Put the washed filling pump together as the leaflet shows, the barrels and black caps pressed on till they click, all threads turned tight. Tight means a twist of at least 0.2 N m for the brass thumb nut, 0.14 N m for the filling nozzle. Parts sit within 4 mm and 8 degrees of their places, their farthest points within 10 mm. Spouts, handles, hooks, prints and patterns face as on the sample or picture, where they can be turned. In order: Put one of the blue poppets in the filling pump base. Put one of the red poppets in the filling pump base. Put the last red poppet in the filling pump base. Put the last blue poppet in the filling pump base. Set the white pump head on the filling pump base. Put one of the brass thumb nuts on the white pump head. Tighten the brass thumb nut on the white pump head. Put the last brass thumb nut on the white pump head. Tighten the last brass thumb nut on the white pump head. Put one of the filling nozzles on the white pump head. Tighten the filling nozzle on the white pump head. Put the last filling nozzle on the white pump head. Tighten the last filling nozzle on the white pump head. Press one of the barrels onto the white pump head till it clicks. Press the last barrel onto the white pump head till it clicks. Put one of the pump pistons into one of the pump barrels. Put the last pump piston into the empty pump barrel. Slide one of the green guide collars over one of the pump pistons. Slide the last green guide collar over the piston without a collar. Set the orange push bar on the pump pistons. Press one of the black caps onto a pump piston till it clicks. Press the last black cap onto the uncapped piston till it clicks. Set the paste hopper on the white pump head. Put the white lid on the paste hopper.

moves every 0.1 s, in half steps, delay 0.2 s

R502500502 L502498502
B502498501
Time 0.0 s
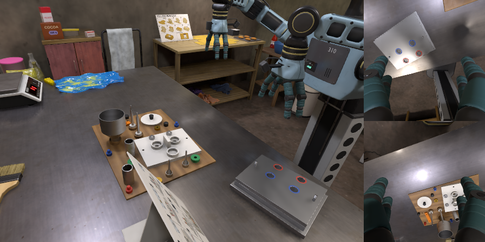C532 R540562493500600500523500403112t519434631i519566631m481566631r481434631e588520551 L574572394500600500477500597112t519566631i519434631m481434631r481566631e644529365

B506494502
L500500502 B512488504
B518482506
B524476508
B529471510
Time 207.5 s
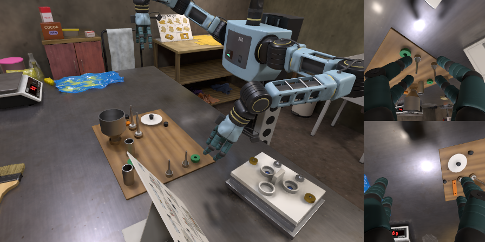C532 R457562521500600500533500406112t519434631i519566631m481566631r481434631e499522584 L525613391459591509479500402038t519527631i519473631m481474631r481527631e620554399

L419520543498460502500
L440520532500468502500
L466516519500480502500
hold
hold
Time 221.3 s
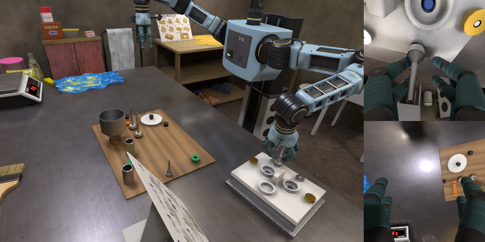C532 R457562521500600500534500406112t519434631i519566631m481566631r481434631e499521584 L588621395521594527419501559031t518520631i519473632m481479631r481521631e642549411

L535500459i500511498
L548498485
L537498519i500501500
L531498536i500499500
L537500537
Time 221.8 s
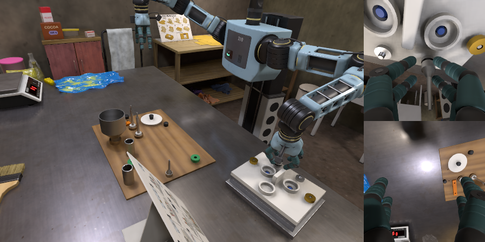C532 R457562521500600500533500406112t519434631i519566631m481566631r481434631e499521584 L590621389520594527420500560027t519524631i519481631m481479631r481521631e643549412

L508500543t499494499
L470500546t500492499i500499500
L456500520
L468500486t500499500
L469498468t500501500e474516475
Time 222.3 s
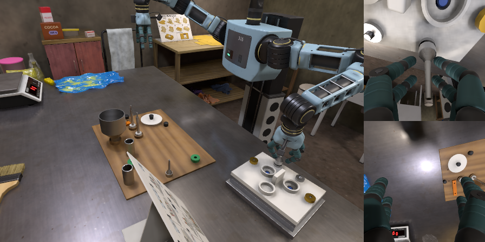C532 R458561521500600500534500406112t519434631i519566631m481566631r481434631e499521584 L589621397521594527420501560026t519520631i519478631m481479631r481521631e644548413

L465498468t500502500i500506499
L495498460i500509498
L535500459i500511498
L546498486
L535498519i500501500
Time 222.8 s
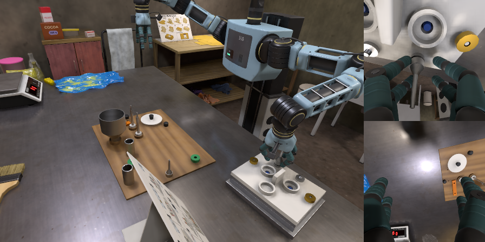C532 R457562521500600500533500406112t519434631i519566631m481566631r481434631e499521584 L586622390521594528420500560028t519521631i519477631m481479631r481521631e641550410

L531498536
L537500537t499497500i500498501
L508500543t499494499
L470500546t499492499i500499500
L456500520e477510477
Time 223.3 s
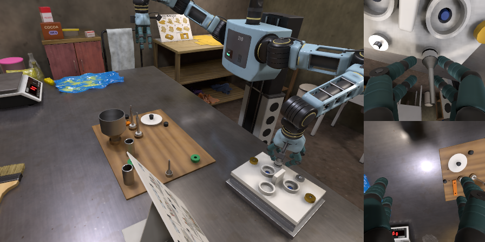C532 R457562522500600500533500406112t519434631i519566631m481566631r481434631e499521584 L593622393520594527420500560030t519526632i519480631m481479631r481521631e646548415

L472500484t501500500e479516479
L494498469t501502500e486510488
L507498475
L509498489t500501500i500506499
Li500505499
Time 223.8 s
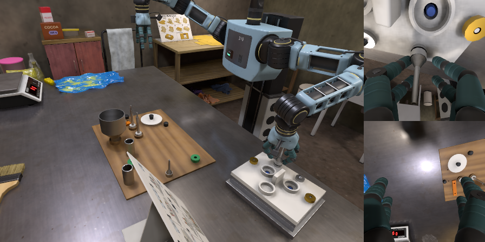C532 R457562521500600500534500406112t519434631i519566631m481566631r481434631e499522584 L588622394521594527420500559030t519521631i519475632m481479631r481521631e643549412

L504498501i500502500
hold
hold
L508498497
L518498496
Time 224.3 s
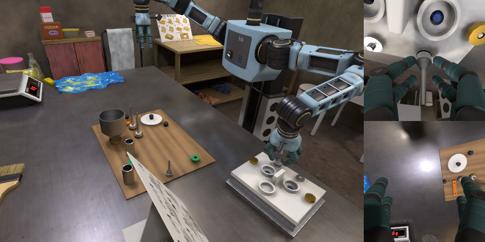C532 R457562521500600500533500406112t519434631i519566631m481566631r481434631e499522584 L589622393521594527420500560026t519521631i519479631m481479631r481521631e643549412

L533498502i500499500
L538498513
L509500533t500495499
L470500544
L456500520t500495499
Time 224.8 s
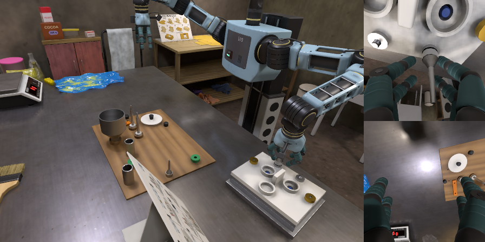C532 R457562521500600500533500406112t519434631i519566631m481566631r481434631e499522584 L594622393521594527420500560031t519526632i519479631m481479631r481521631e646548415

L468498486t500499500
L470498470t500501500i500501500
L467498468i500505499
L497500462i500508498e484512486
L535500457i500511497e509506507
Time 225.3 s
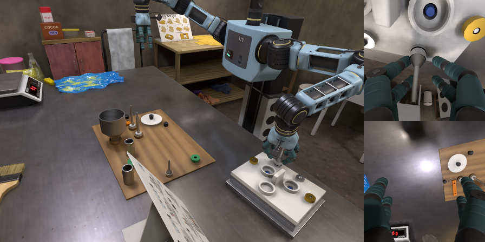C532 R457562521500600500534500406112t519434631i519566631m481566631r481434631e499522584 L587622394521594527419501559033t519521631i519471633m481479631r481521631e641549410

L546498484i500507498
L535498519i500501500
L533498538
L538500539t499497500
L510500543t499494500
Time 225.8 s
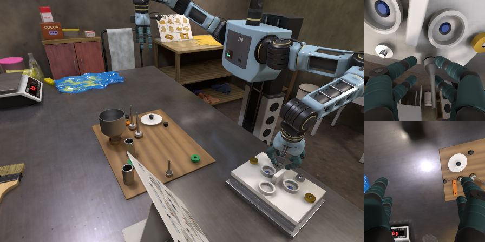C532 R457562521500600500533500406112t519434631i519566631m481566631r481434631e499522584 L590622390520594527420500560029t520525631i519480630m481479631r481521631e644549413

L470500546t499492499
L456500520
L466500484t500499500
L469498468t500501500
L465498466
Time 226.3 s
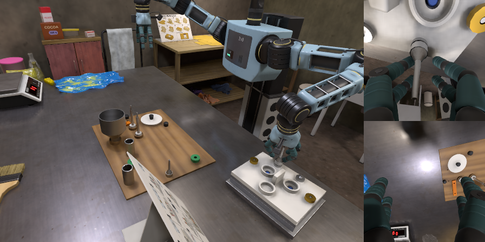C532 R457562521500600500534500406112t519434631i519566631m481566631r481434631e499522584 L589622397521594527420501560027t518520631i519477632m481479631r481521631e644548413

L497500462i500508498e484512486
L535500459i500511498
L548498485i500506499
L537498521i500501500
L531498536
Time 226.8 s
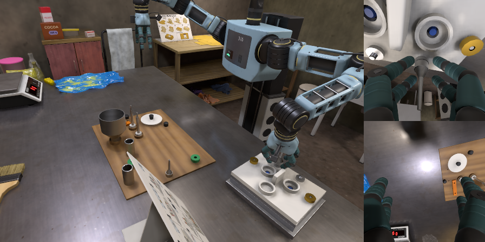C532 R457562521500600500533500406112t519434631i519566631m481566631r481434631e499521584 L589622388521594528420500560025t518521631i519479631m481479631r481521631e642550411

L537498537
L508498543t499494499i500499500
L470500546
L456500520
L468500484t501500500e474514475
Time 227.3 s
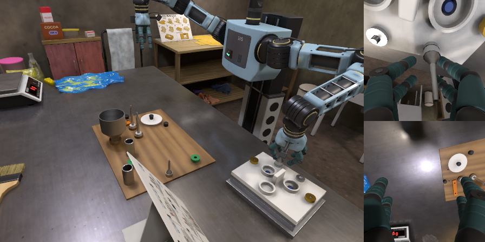C532 R457562522500600500533500406112t519434631i519566631m481566631r481434631e499521584 L593622395520594527420500560026t518522631i519479631m481479631r481521631e646548415

L469500468t500501500i500501500
L465500466t500501500
L495500462i500509499
L535498459i500511498
L548496485i500506499
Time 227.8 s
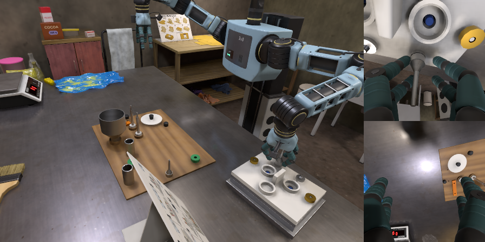C532 R457562521500600500534500406112t519434631i519566631m481566631r481434631e499521584 L585622392521594527420500559033t518521631i519472632m481479631r481521631e640550409

L533496520i500501500
L507498535i500499500
L496500531
L494500517t499496500i500499500
Li500499500
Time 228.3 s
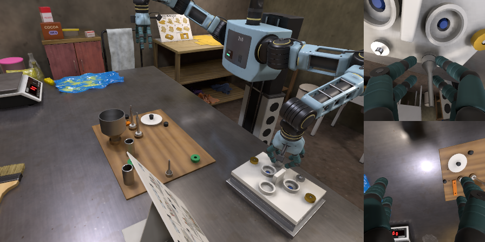C532 R457562521500600500533500406112t519434631i519566631m481566631r481434631e499521584 L590622392521594527420500560027t519523631i519480631m481479631r481521631e644549413

Lt500499500
Lt500501500
hold
L500498502500502500500
L502498502500510500500
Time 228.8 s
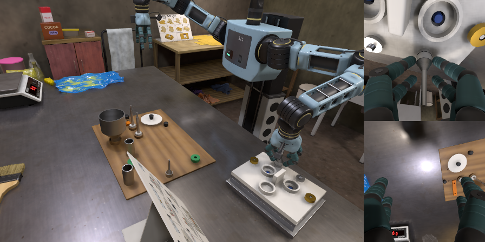C532 R457562521500600500534500406112t519434631i519566631m481566631r481434631e499521584 L590622393521594527420500560026t518521631i519479631m481479631r481521631e643549412

L504498501500520500500
L504498501500526500500e500508498
L504498501500528500500
L502498502500520500500
hold
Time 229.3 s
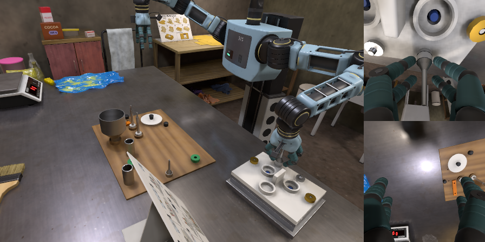C532 R457562521500600500533500406112t519434631i519566631m481566631r481434631e499521584 L590622392524594524429500570026t518521631i519479631m481479631r481521631e643549412

hold
Lt500495500i500505500m500505500r500495500
hold
Lt500494500i500505500r500495500
Lt500500499i500500499m500505500r500495500
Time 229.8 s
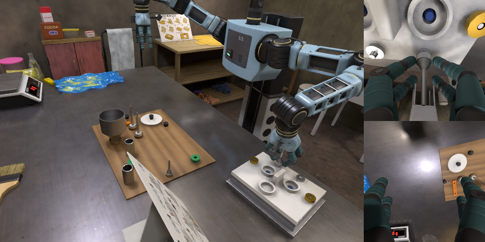C532 R457562521500600500533500406112t519434631i519566631m481566631r481434631e499521584 L590622392525594523432500573022t518519631i519481631m481482631r481518631e643549412

Li500500499m500505500r500495500
Lm500505500r500495500
Lm500505500r500495500
Lt501500500m500505500r500495500
Lm500505500r500495500
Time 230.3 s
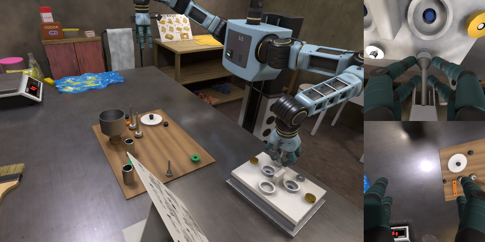C532 R457562521500600500533500406112t519434631i519566631m481566631r481434631e499521584 L590622392525594523432500573023t518519631i519480631m481489631r481511631e643549412

Lm500505500r500495500
Lt500495499i500508498m500507497r500493497
Lt500483493i500526488m500524485r500476485
Lt499473485i500540475m500536470r500463470
Lt500470483i500543469m500539465r500461465
L502498502500504500500i500543469
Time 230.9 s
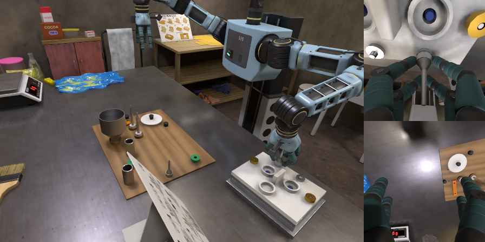C532 R457562521500600500533500406112t519434631i519566631m481566631r481434631e499521584 L590622392525594523432500573018t519516630i519482630m481495630r481505630e643549412

L502498500500516502500m500538466
L504498499500532502500
L504498497498542500500t499472484
L504498497498546500500
L504498497500546500500
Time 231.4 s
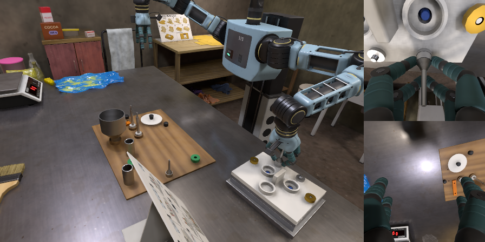C532 R457562521500600500533500406112t519434631i519566631m481566631r481434631e499521584 L591622392528594519444500583017t519516629i519483630m481496629r481505630e642549411

L504496497500546500500
L504496497500546500500
L503496495500546500500
L501496496500546500500e500502500
L501498496500546500500
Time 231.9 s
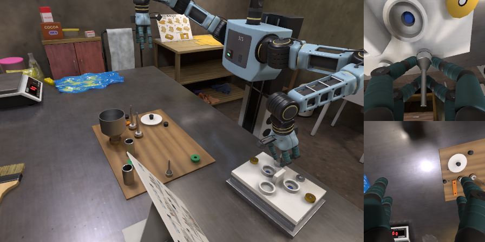C532 R457562521500600500533500406112t519434631i519566631m481566631r481434631e499521584 L591622390534594506481500598017t518516630i519483630m481496629r481505630e642548411

L501498496500546500500
L501496496500546500500
L501496496500546502500
L499498496500546502500
L499496496500546500500e511498509
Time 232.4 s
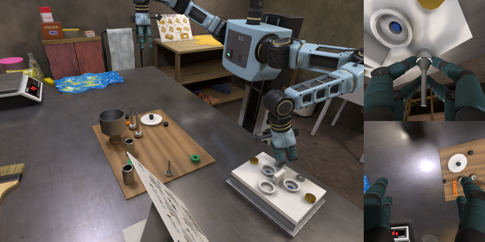C532 R457562521500600500533500406112t519434631i519566631m481566631r481434631e499521584 L591622389534594494517500599017t518516630i519483630m481496629r481505630e643547412

L499496496500546500500
L499496496500546500500
L499496496500546500500
L497496496500546500500
L497496496500546500500
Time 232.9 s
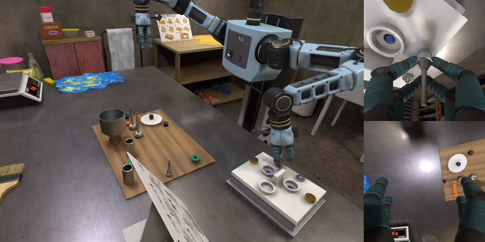C532 R457562521500600500534500406112t519434631i519566631m481566631r481434631e499522584 L591622388530594483550500586017t518516630i519483630m481496629r481505630e645546414

L497498496500546502500e514494514
L497498496500546502500
L495496497500548500500
L496496499500546500500
L496496499500536500500
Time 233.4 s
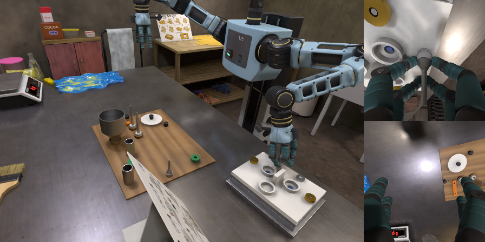C532 R457562521500600500533500406112t519434631i519566631m481566631r481434631e499521584 L590622387523594474575500566017t519516630i519483630m481496629r481505630e648543417

L498498498500526502500
L500498502500498500500
hold
hold
hold
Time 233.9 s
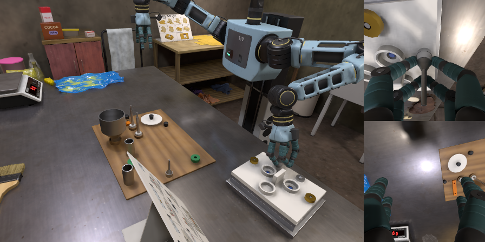C532 R457562521500600500533500406112t519434631i519566631m481566631r481434631e499521584 L590622386519594471583500556017t519516630i519483630m481496629r481505630e648542418

hold
L500498502500510500500
L500498500500518500500
L498498500500526500500
L498498500500526500500
L502498502500494500500
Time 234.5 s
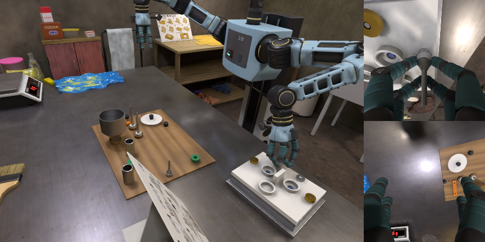C532 R457562521500600500533500406112t519434631i519566631m481566631r481434631e499521584 L590622386518594470586500551017t519516630i519483630m481496629r481505630e649541419

hold
hold
hold
hold
L500498502500498500500t500481491i499532482m500528480r500472480
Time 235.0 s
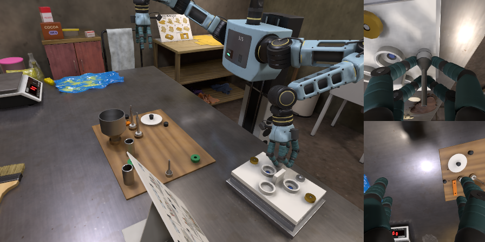C532 R457562521500600500533500406112t519434631i519566631m481566631r481434631e499521584 L590622386518594470586500552017t519516629i519483630m481496629r481505630e648541419

L500498502500496500500t500495498i500508497m500507496r500493496
Lt500502500i500498500m500498500r500502500
Lt500503500i500496500m500497500r500503500
Lt500506500i500494500m500492500r500508500
Lt499509501i500492501m500485501r500515501
Lt499507501i500496501m500485501r500514501
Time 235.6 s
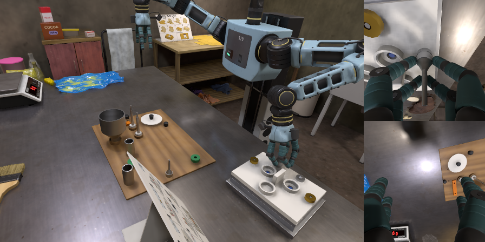C532 R457562521500600500533500406112t519434631i519566631m481566631r481434631e499521584 L590622386519594471585500553024t519520630i519480630m481492630r481508630e648541418

Lt500500501i500499501r500510501
L503498504500498500500i500501500r500505500
L503498504500490500500r500503500
L503498504500480500500t500499500
L505500503500470500500m500499500e490514487
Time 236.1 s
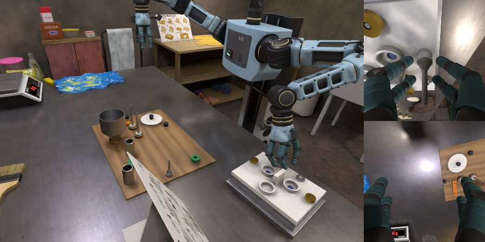C532 R457562521500600500533500406112t519434631i519566631m481566631r481434631e499521584 L590622386519594471584499555033t519524631i519475631m481477631r481523631e648541418

L505500503500462500500
L505498505500458500500
L505498505500456500500
L505498505498456500500
L503498508498456500500
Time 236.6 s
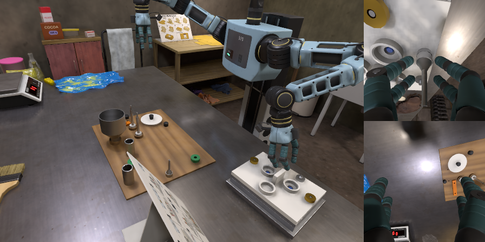C532 R457562521500600500533500406112t519434631i519566631m481566631r481434631e499521584 L591622387527594478565499576032t519524631i519475631m481476631r481524631e646543415

L505498507500456500500
L503498508500456500500e488514487
L503498506500456500500e490514489
L503500506500458500500
L503500508500458502500
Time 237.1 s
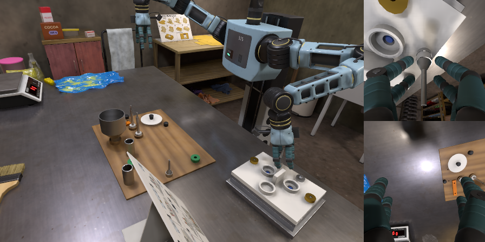C532 R457562521500600500533500406112t519434631i519566631m481566631r481434631e499521584 L591622388533594488536500593032t519524631i519475631m481476631r481524631e644545413

L503498508500456500500
L503498508498456500500
L501498506500456500500
L501498508500458500500
L501498506500456500500e497510496
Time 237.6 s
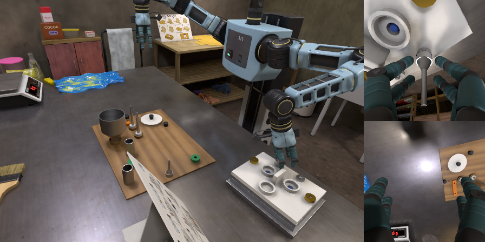C532 R457562521500600500533500406112t519434631i519566631m481566631r481434631e499521584 L592622389534594498506500600032t519524631i519475631m481476631r481524631e642546412

L501498508500456500500
L499498508500456500500
L499498508500458500500
L499498506498458500500
L499498506498456500500
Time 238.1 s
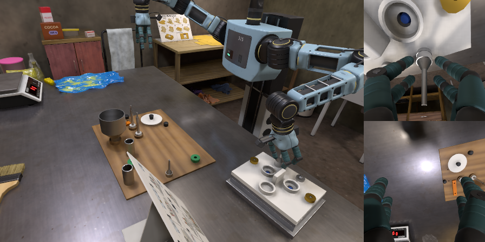C532 R457562521500600500533500406112t519434631i519566631m481566631r481434631e499521584 L591622391533594511469500595032t519524631i519475631m481476631r481524631e642547411

L499498506500456500500
L499498506500456500500e506506503
L499500506500458500500
L499500506500456500500
L499498506500458500500
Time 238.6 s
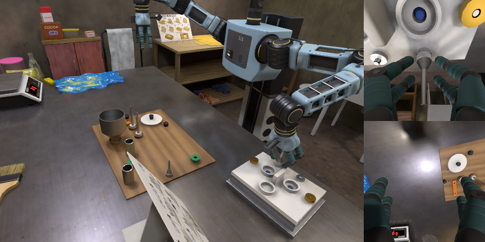C532 R457562521500600500533500406112t519434631i519566631m481566631r481434631e499521584 L591622392527594521439500579032t519524631i519475631m481476631r481524631e642548412

L499498504500462500500
L499498504498470500500
L501498504498480500500
L501498504
hold
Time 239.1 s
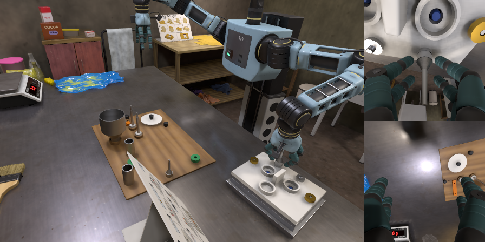C532 R457562521500600500533500406112t519434631i519566631m481566631r481434631e499521584 L590622393521594527421500561032t519524631i519475631m481476631r481524631e643548412

hold
L502498502500514500500
L504498499500526500500
L504498499500534500500
L504500499500534502500e493504495
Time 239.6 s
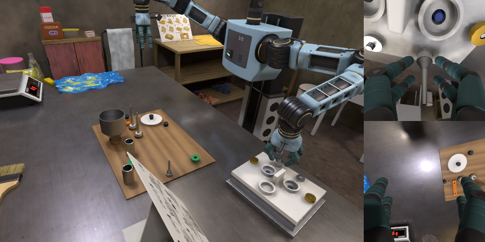C532 R457562521500600500533500406112t519434631i519566631m481566631r481434631e499521584 L590622393522594526422500563032t519524631i519475631m481476631r481524631e643548412

L502500500500534502500
L502498500500532500500
L502498500500524500500
hold
hold
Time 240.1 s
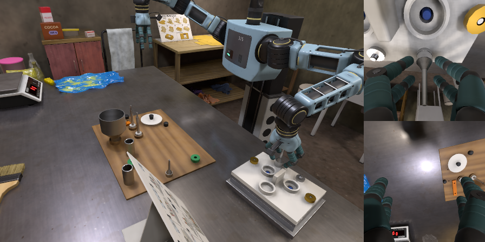C532 R457562521500600500533500406112t519434631i519566631m481566631r481434631e499521584 L591622392527594520441500580032t519524631i519475631m481476631r481524631e642548412

Lt500495500i500505500m500505500r500495500
hold
Lt500495500i500505500r500495500
Lt500495500i500505500m500505500r500495500
Lt499500500i500505500m500505500r500495500
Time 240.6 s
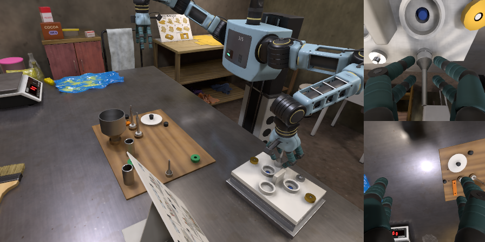C532 R457562521500600500533500406112t519434631i519566631m481566631r481434631e499521584 L591622392528594520443500582024t519520631i519480631m481480631r481520631e642548412

Lt500501500i500501500r500495500
Lm500505500r500495500
Li500500499m500505500r500495500
Lr500495500
Lm500505500r500495500
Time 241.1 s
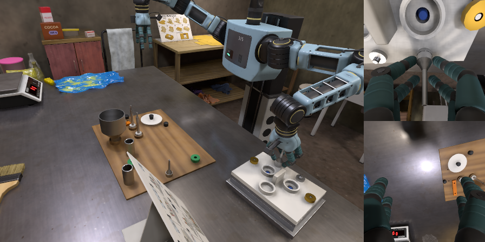C532 R457562521500600500533500406112t519434631i519566631m481566631r481434631e499521584 L591622392528594520443500582023t519520631i519481631m481487631r481513631e642548412

Lm500505500r500495500
Lr500495500
Lm500505500r500495500
Lt500494498i500509497m500508496r500492496
Lt500481492i500527488m500525485r500475484
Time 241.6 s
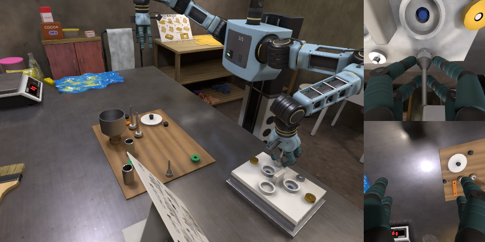C532 R457562521500600500533500406112t519434631i519566631m481566631r481434631e499521584 L591622392528594520443500582023t519520631i519480631m481493631r481506632e642548412

Lt500471485i500541474m500537469r500463468
L502498502500502500500t500470483i500543469m500539465r500461464
L502496502500514500500i500543469
L502496500498530500500r500461465
L504498497498540500500
L504496497500544500500e495504497
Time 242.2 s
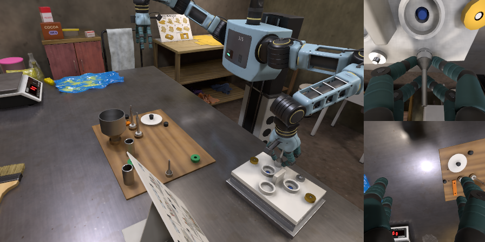C532 R457562521500600500533500406112t519434631i519566631m481566631r481434631e499521584 L591622392529594518447500585017t519517630i519483630m481495630r481504630e642547411

L502496498500544500500
L500498502500494500500
hold
hold
hold
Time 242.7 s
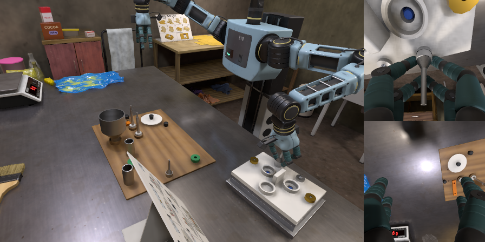C532 R457561521500600500534500406112t519434631i519566631m481566631r481434631e499521584 L592622391532594513463500593017t519516629i519483630m481495630r481504630e642548411

hold
L498498498498510502500
L498498498498520502500
L499498496498528502500
L499498496500530500500
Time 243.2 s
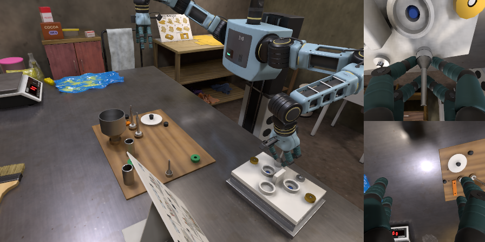C532 R457562521500600500534500406112t519434631i519566631m481566631r481434631e499521584 L592622391532594512464500593017t519516629i519483630m481495630r481504630e642547411

L497498496500530500500
L497498496500530500500
L495498497498524502500
L495498497498518502500
L495498497498514502500t499473486i500543468
